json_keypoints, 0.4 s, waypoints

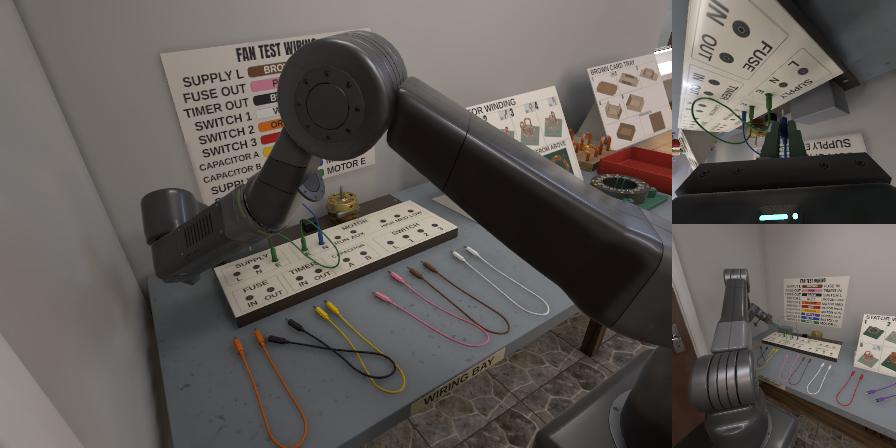R 721 313 937, 53 -54 -66, 70 71 -2, 11. Base. Camera 29 431 1335, 78 -38 -49, -48 -88 -9
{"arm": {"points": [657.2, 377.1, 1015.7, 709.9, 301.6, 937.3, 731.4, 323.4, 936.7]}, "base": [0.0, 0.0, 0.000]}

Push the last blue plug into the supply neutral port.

{"arm": {"points": [665.5, 370.0, 976.3, 722.3, 298.9, 897.4, 736.5, 313.2, 897.3]}, "base": [-0.1, 0.1, 0.000]}
